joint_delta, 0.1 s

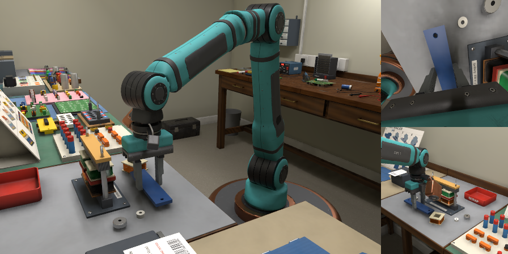R joints -5 8 102 0 70 111, 723 56 28, 0 0 -100, 96 -28 0, 40. Base. Camera 1139 605 390, -68 -67 -31, -70 71 1

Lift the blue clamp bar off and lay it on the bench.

R500504511499485500495 B500500500
